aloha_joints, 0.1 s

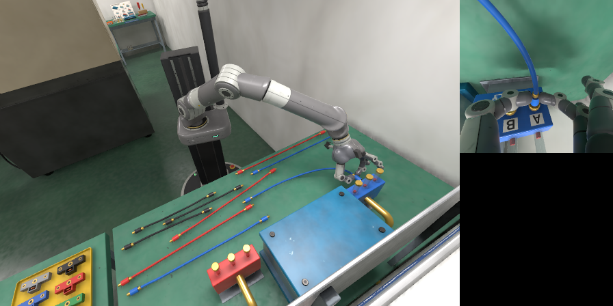R joints -33 52 32 70 -57 45 -40, 585 625 89, 36 34 -87, -32 92 23, 10, tips 0 -19 158, 30 95 176, 0 14 160, -30 95 176. Torso joints 682. Base. Camera 1047 119 811, -72 3 -70, 16 98 -12
[-0.583, 0.904, 0.556, 1.224, -0.996, 0.790, -0.695, 0.07, 0.000, -0.019, 0.158, 0.030, 0.095, 0.176, 0.000, 0.014, 0.160, -0.030, 0.095, 0.176, 0.682, 0.000, 0.000, 0.000]

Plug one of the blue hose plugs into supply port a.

[-0.583, 0.906, 0.556, 1.220, -0.997, 0.790, -0.697, 0.00, 0.000, -0.002, 0.147, 0.030, 0.094, 0.176, 0.000, -0.012, 0.142, -0.030, 0.094, 0.176, 0.682, 0.000, 0.000, 0.000]
